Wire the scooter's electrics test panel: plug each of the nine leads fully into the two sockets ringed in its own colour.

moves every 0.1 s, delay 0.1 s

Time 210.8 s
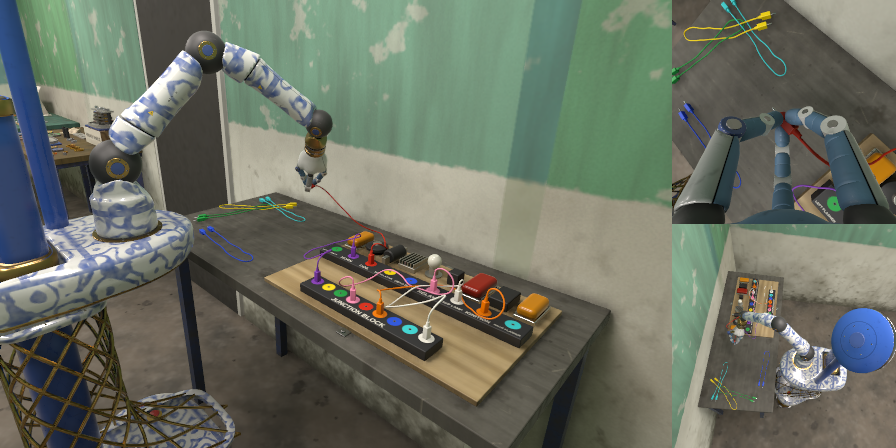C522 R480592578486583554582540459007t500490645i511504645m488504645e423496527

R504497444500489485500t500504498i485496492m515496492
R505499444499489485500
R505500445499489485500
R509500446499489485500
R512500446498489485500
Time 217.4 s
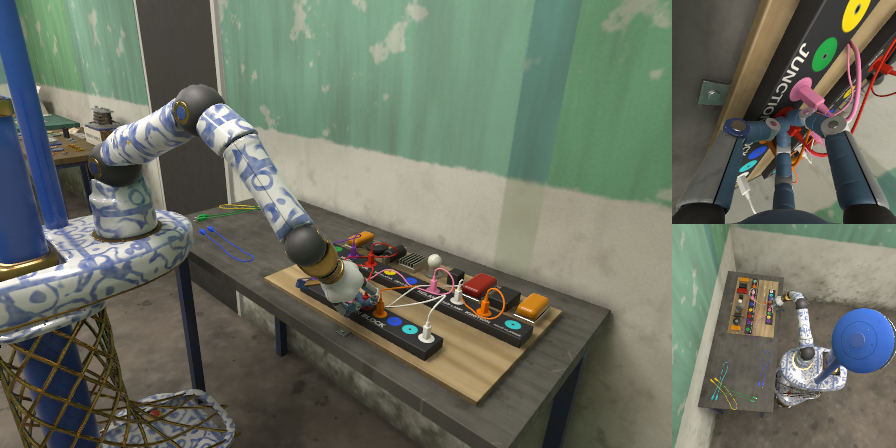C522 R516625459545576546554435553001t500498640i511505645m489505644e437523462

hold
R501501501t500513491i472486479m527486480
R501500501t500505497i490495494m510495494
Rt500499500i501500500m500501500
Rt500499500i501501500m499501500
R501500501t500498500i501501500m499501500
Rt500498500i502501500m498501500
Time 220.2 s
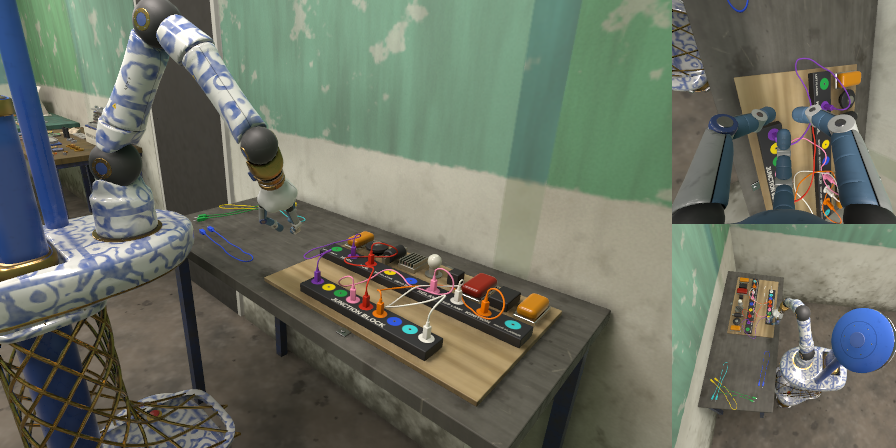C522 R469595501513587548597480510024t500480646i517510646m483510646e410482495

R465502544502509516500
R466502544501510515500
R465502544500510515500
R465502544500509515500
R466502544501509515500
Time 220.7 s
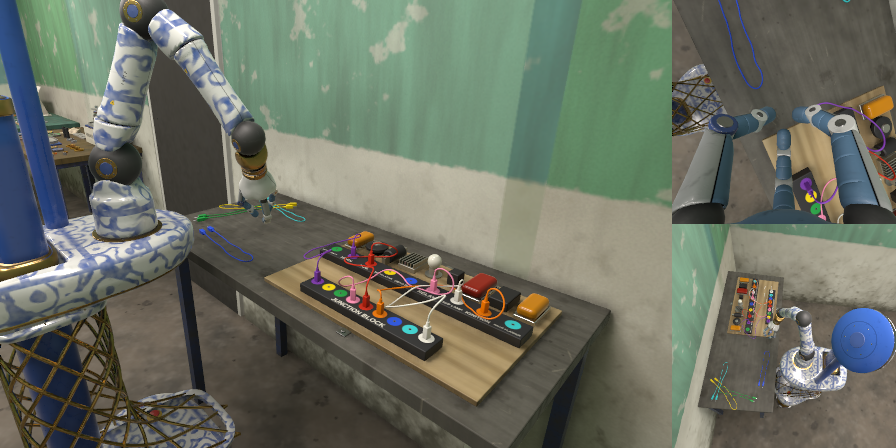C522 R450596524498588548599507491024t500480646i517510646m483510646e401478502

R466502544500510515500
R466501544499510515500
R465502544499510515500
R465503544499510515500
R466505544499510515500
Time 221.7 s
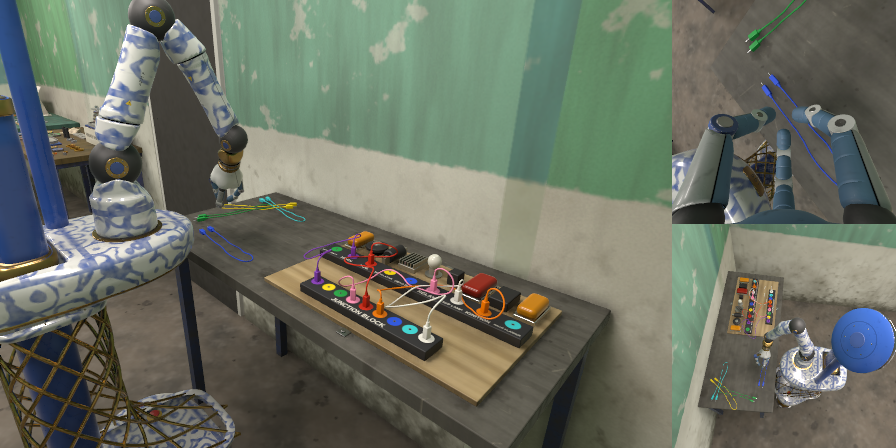C522 R410604571467582548570555455024t500480646i517510646m483510646e403481521

R481535525497509513500
R488536517497507511500
R493532510498505507500
R496525507499503504500
R497514503
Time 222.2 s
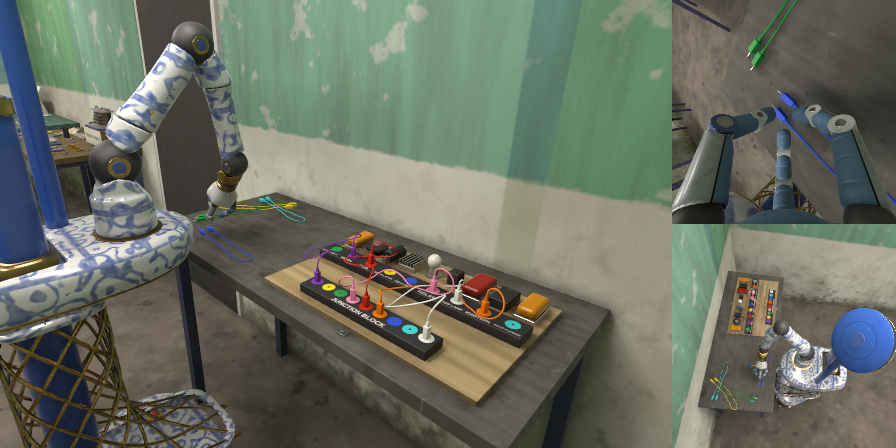C522 R402620581458577547553563444024t500480646i517510646m483510646e417493533

hold
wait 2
R501500500
hold
R501500500
hold
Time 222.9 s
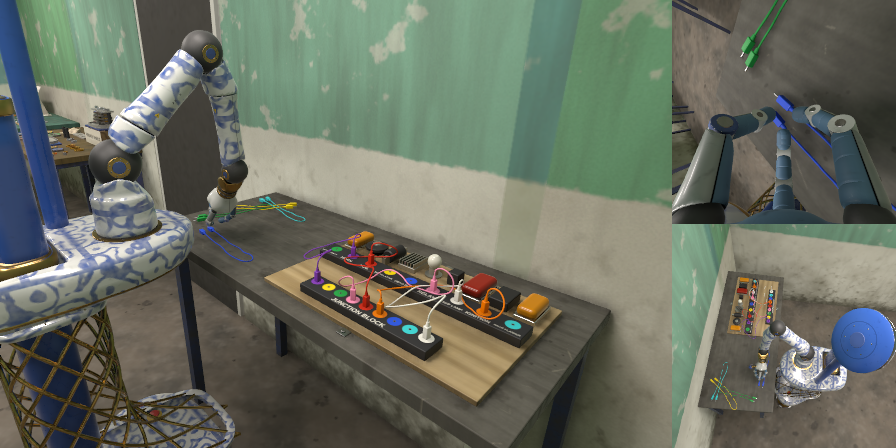C522 R402623582457577547552564443024t500480646i517510646m483510646e420496534

hold
hold
R498506503
R496513506500499500500
R495516507500498500500
R495516506501497501500
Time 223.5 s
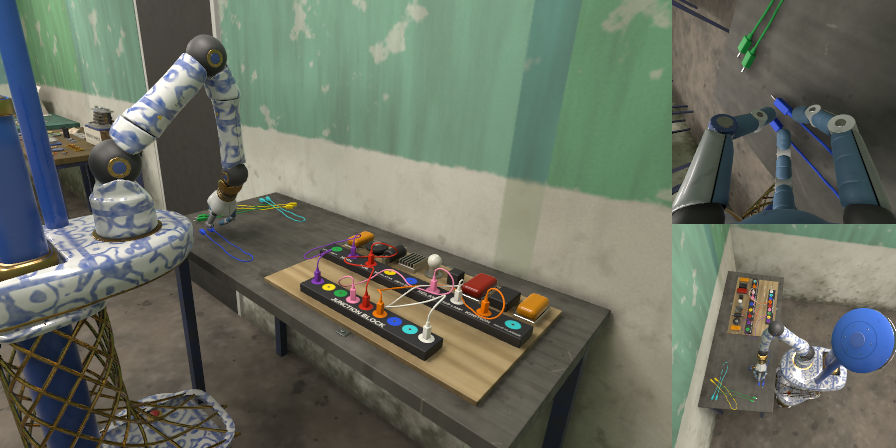C522 R400628584456577546553564444024t500480646i517510646m483510646e423500537

R495512505
R496508505500500500500
R495504505
R494502506
R493502507
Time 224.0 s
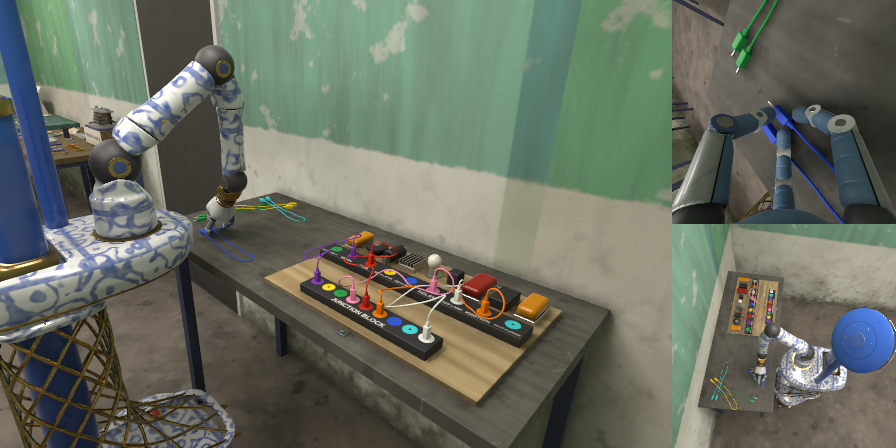C522 R397632587455577546553564445024t500480646i517510646m483510646e425505541

R493502507
R496502504
hold
Rm500501501
Ri501501501
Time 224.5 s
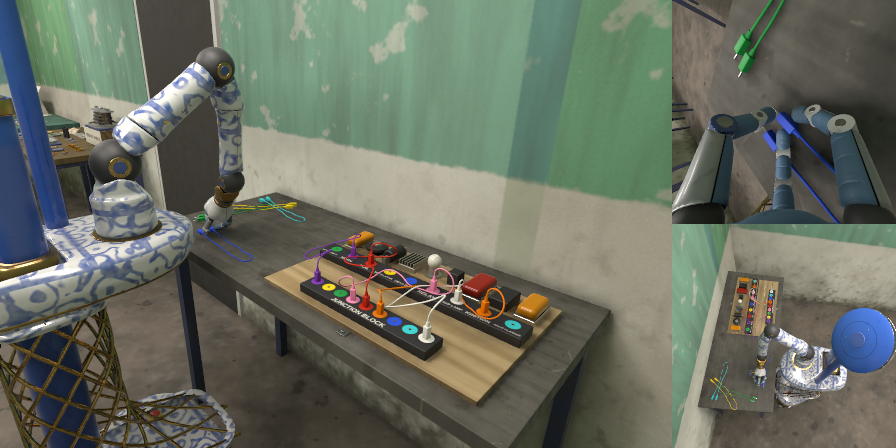C522 R396632589455577546553564445023t500480647i517509646m483509646e425505542

Rt500503500i499500501m501500501
R499502500500501500500t500505500i494497501m504499501
R498505500500502500500i496498500
R498505499t500505500i495499500m504499500
R498504499t500505500i499502500m500502501
R499504500t500501500i498503500m501502501
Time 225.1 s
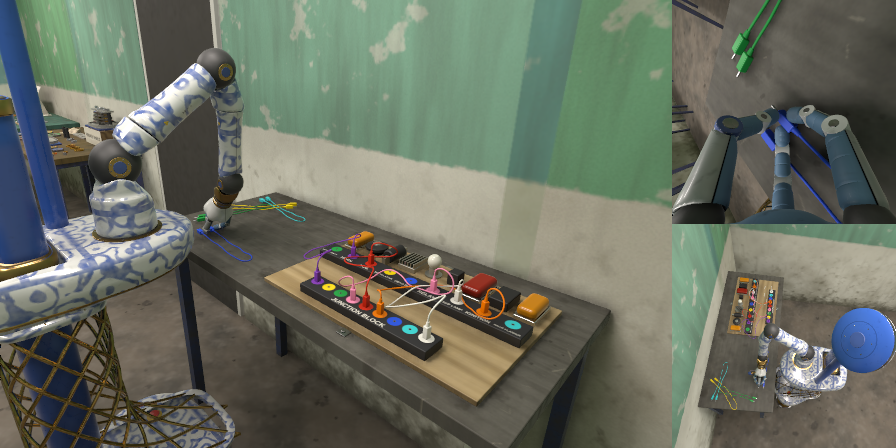C522 R395633588456577547552564444012t500486647i514504646m488504646e426506542

R499504500t500504497i492500497m506500497
Rt500508495i487497494m511497495
Rt500511494i484496492m514496493
hold
hold
R500492499
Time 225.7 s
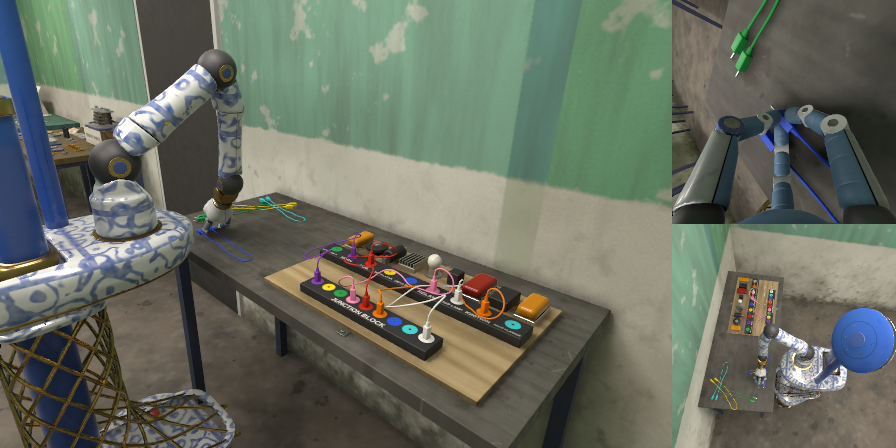C522 R395634588456576547552565444009t500488645i513503645m489503644e426507542

R500481498500500499500
R501469498501498497500t500506498m514496493
R503462497502497494500t500504498i485495492
R504455495502495491500i484495492m515495492
R506450492502494489500
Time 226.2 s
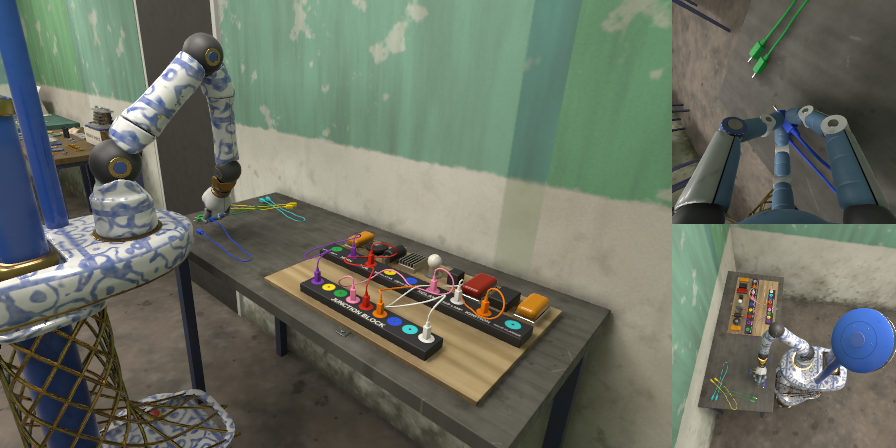C522 R396622588459578548556563446006t500492644i512504645m489504645e418495536

R512449487502493488500
R518452482502493488500m515496492
R526459477502493488500t500503498
R532467472502493488500
R537477468501493488500i484496491
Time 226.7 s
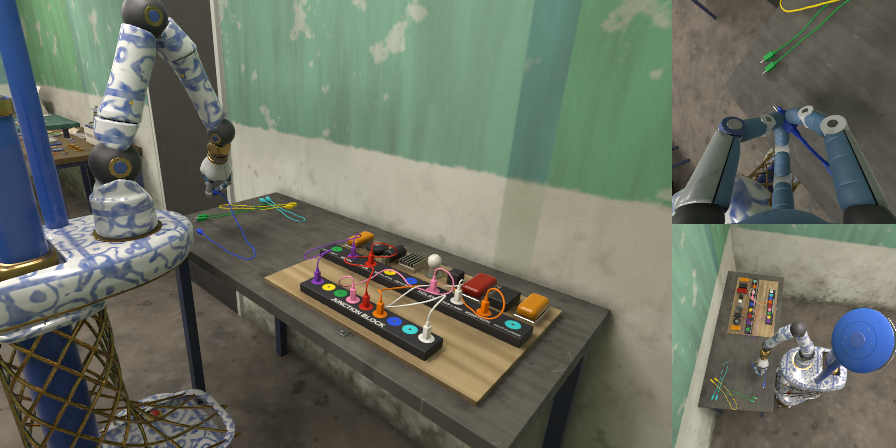C522 R404598580471583547575550456006t500491644i512503645m489504645e393477518

R540485465501493488500m516496491
R542493464501492487500t500503499
R543498463500492487500
R544500463500493487500i483497492
R544501463499493487500m516497491
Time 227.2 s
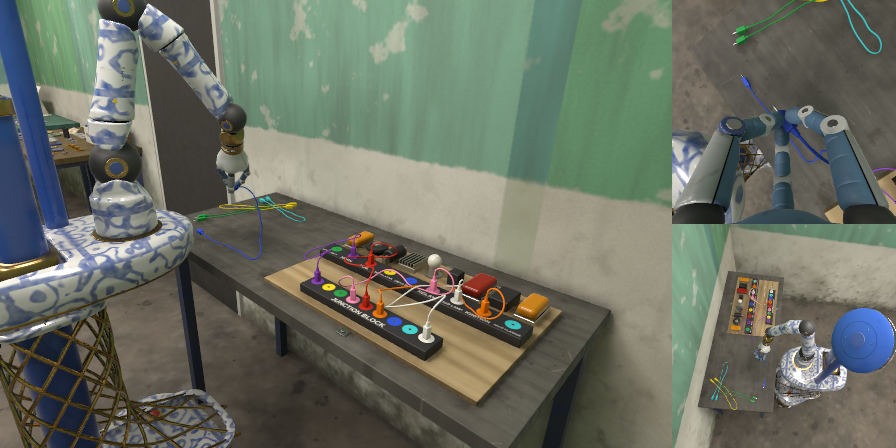C522 R428590560486587547590531470006t500491644i512503645m489504645e388475509

R543501463499493487500
R542501463499492488500i483496491
R543501463499492487500t500502499
R543501463499493487500
R542500463498493487500m517497491
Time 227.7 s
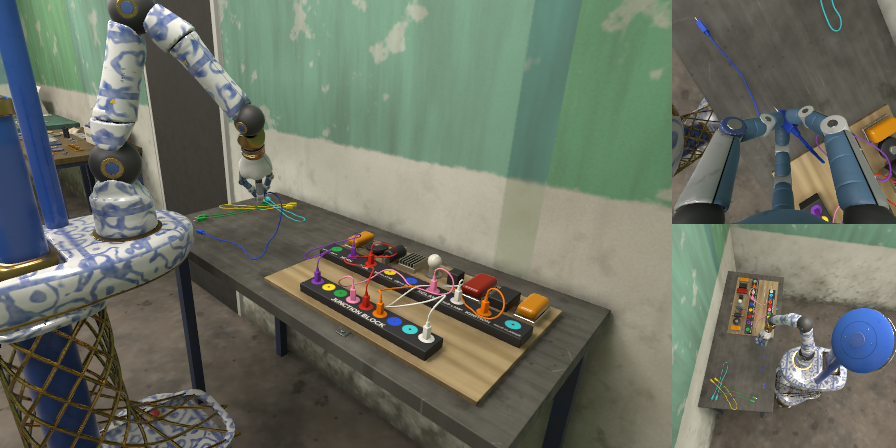C522 R448591543498589546598512482006t500491644i512504646m489504645e394476507

R541500463498493487500
R542501463498493487500
R542501464498493487500i482497490m516498491
R542500464497493487500
R541500464497493488500i483497491
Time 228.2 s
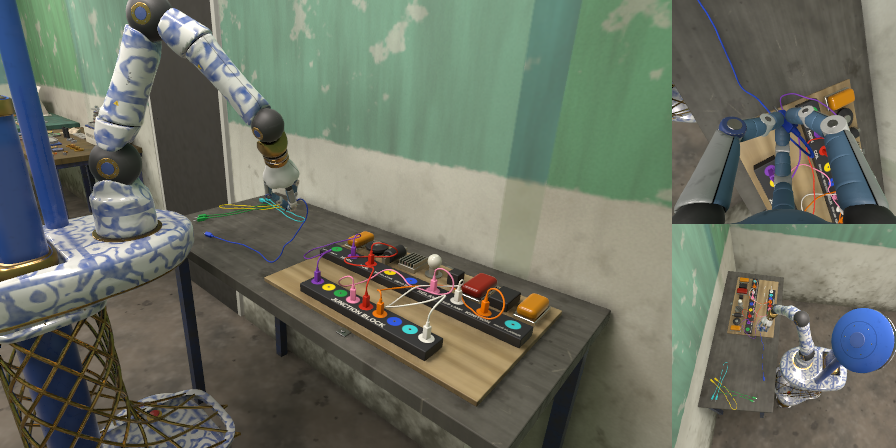C522 R474591522514589544599486497006t500491644i512504645m489504645e407481503

R541500464497493488500t500501499i483497491
R541500464497493487500t500501500m517497491
R541500465497493487500
R541500465496493487500
R542500465496494487500
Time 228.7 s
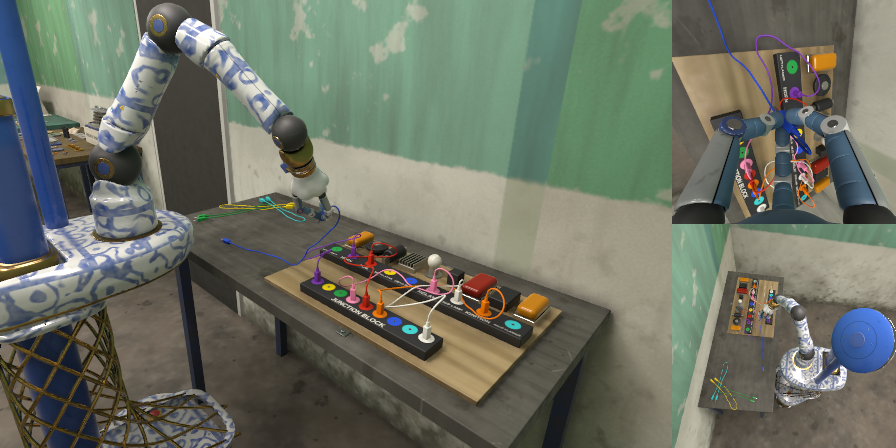C522 R494591505526587543594467510007t500491644i512504645m489504645e417486497

R543501467496494487500i482497491
R545502470496494487500m517498491
R547502473496494487500
R550504480495494488500
R551506488495494488500
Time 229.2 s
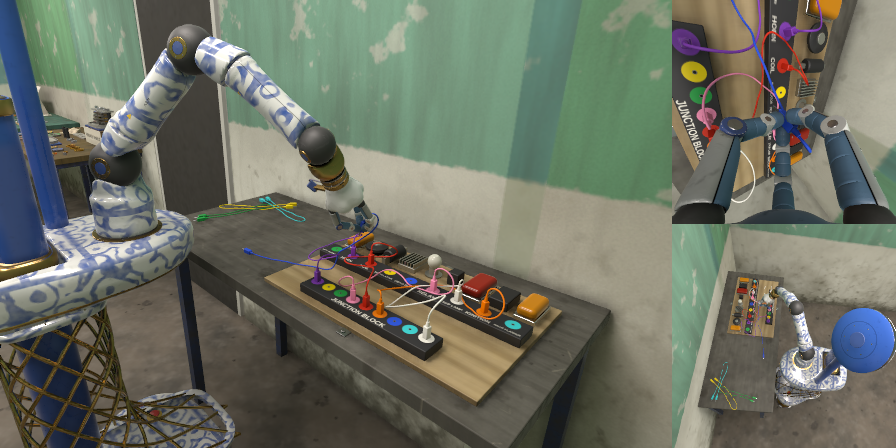C522 R521592487540582541581447526006t500491644i512504645m489504645e432500486

R551512500495494487500t500501500i482497490
R548518510495494487500
R538527512495495488500m518498491
R526535510495496489500
R513536505497498492500t500500499
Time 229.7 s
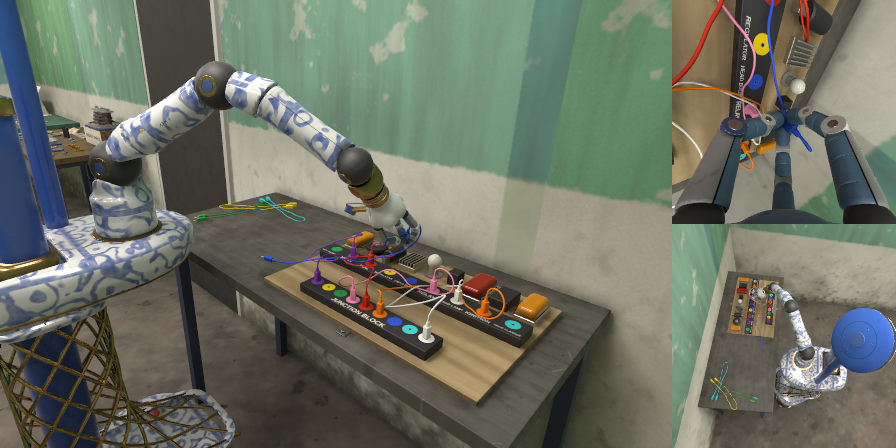C522 R543600487551577539567436539006t500491645i512504645m489505645e442514484

R505532503
R501526502500500499500
R500519502i481497490
R500510501t500500501
hold
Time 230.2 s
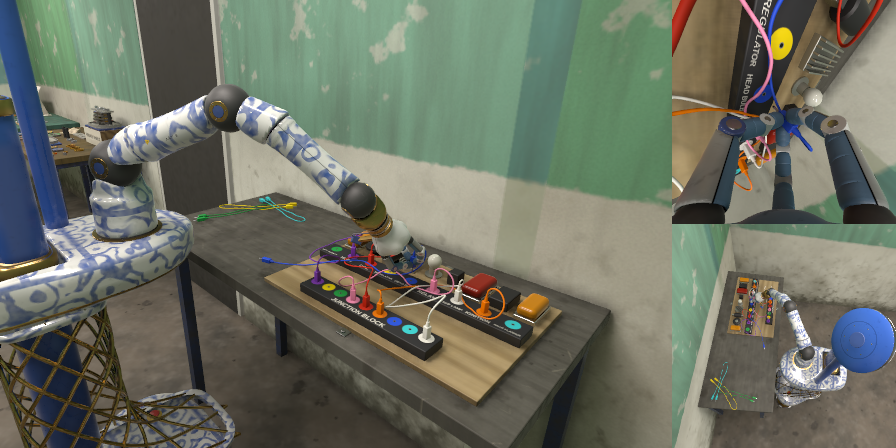C522 R547615489555574538561433542007t500491644i512504645m489505645e446524480

hold
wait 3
R499500500
hold
R499499500
hold
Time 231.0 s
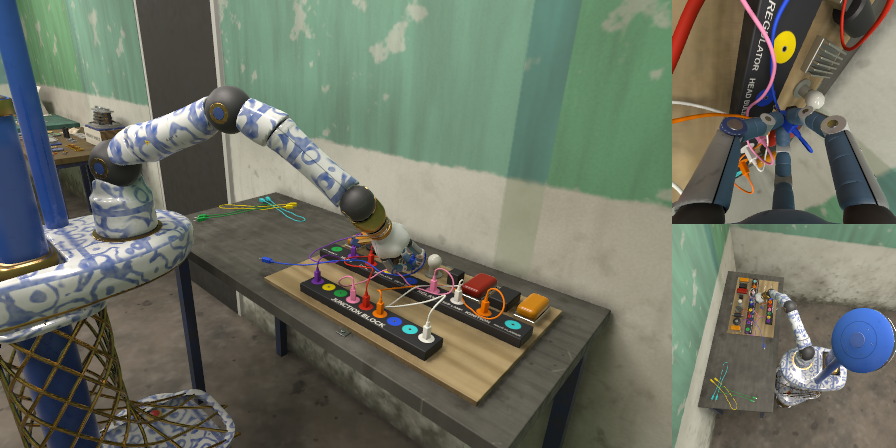C522 R547616489555574538561433542007t500491645i512504645m489505645e446524480

hold
hold
R499504499501500499500
R498508499
R499510498
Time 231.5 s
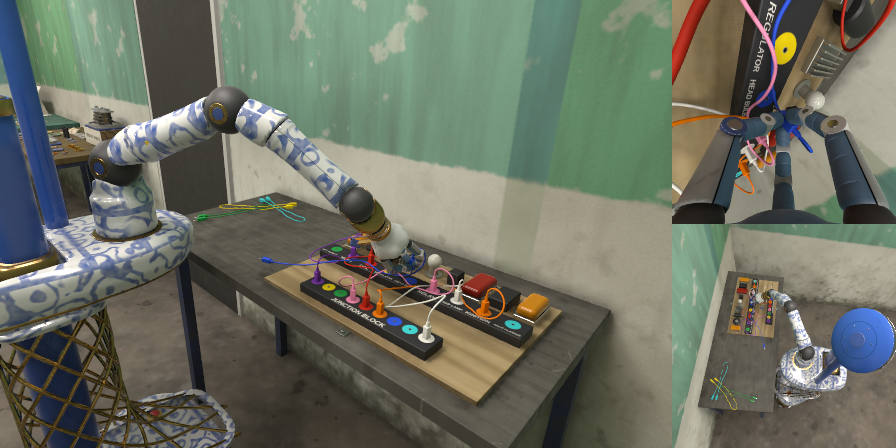C522 R546617489556573539561432541007t500491645i512504645m489505645e446525479

R500508500
R500505500
R500503501500499499500
R502501504500495499500
R505500507500491500500
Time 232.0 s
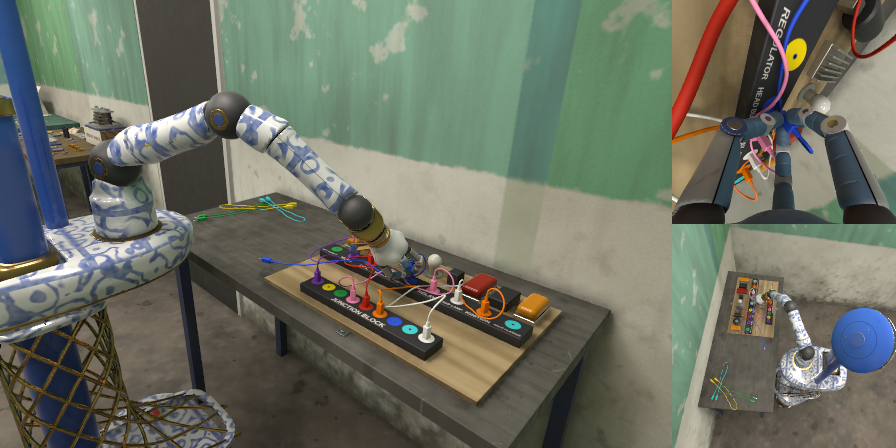C522 R546620489556573540559432542007t500491645i512504645m489505645e447527478

R506500509500489501500
R506500510500488500500
R506500509500488500500
R505500507500489500500
R501497501
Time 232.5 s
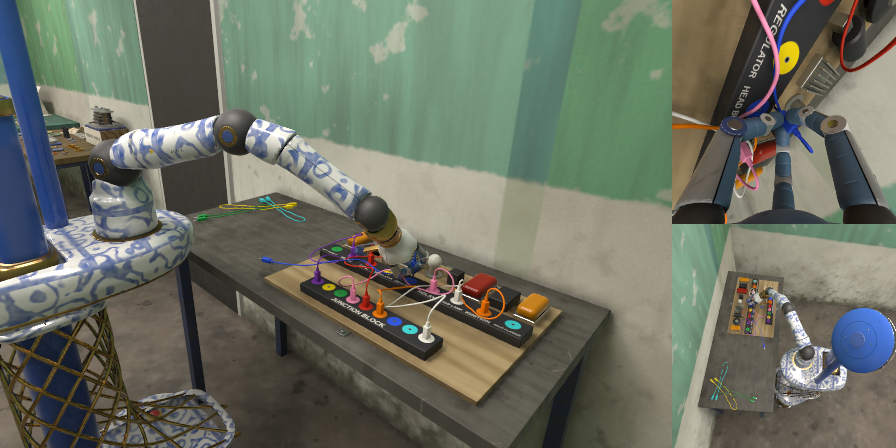C522 R549620494546573550550432554007t500491645i512504645m489505645e450535479

R497495495
R495495490i481498490
R495499489500499500500
R495500489
R495500490m518497490
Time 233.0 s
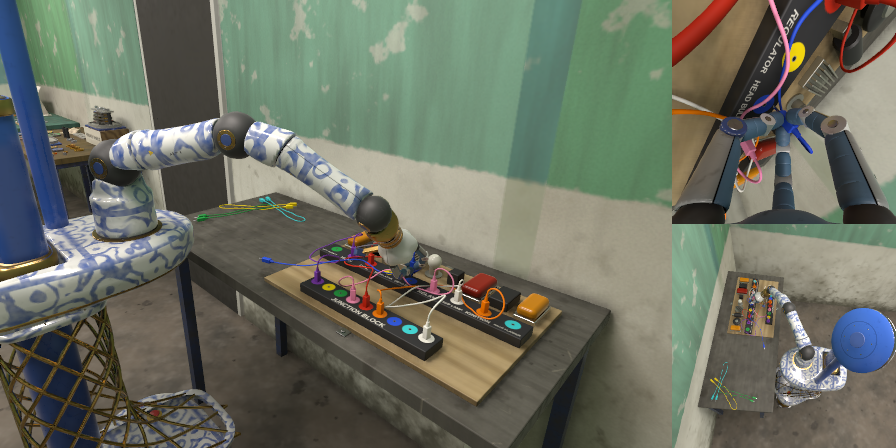C522 R548619490544573552547432556007t500491645i512504645m489505645e450537477

R496500493
hold
Ri481497490
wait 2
R501501501
R502503502500500501500
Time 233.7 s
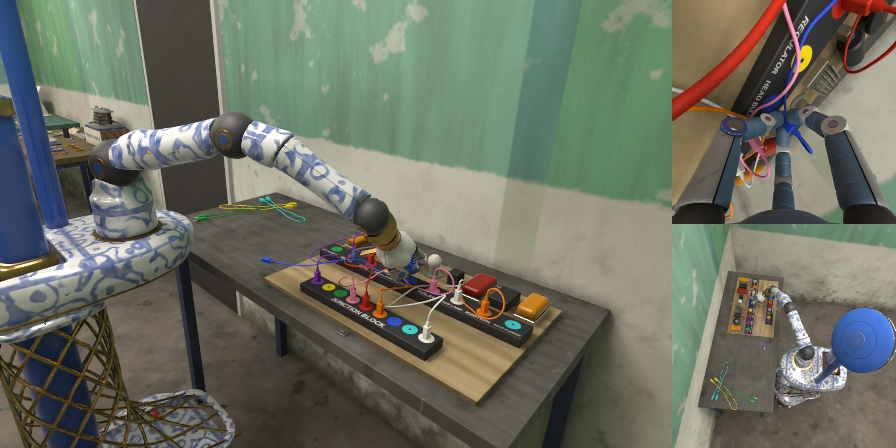C522 R547619488544573552547432556007t500491645i512504645m489505645e449536476

R501503501
R500503500
R500505500
R500506500
R500504500
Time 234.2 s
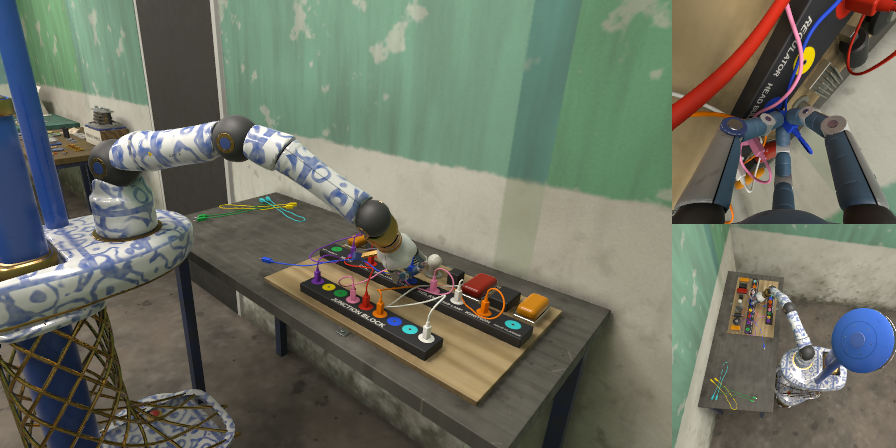C522 R547621488543574552548432556007t500491645i512504645m489505645e450539476

hold
hold
R500505501t500503499i477494486m523494486
R500508501t500512493i467488475m532488475
R500510501t500518488i462485466m537485466
